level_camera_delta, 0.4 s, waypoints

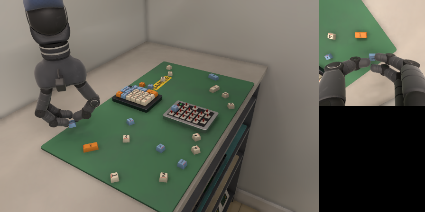R -229 401 543, 0 100 -1, -97 0 -25, 4, tips 0 -15 159, 15 16 161, -15 7 158. Base. Camera 458, -1 55 83, 100 1 0

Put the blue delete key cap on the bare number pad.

R642500559501458500496t500504497i500493497m500500500 B500500500
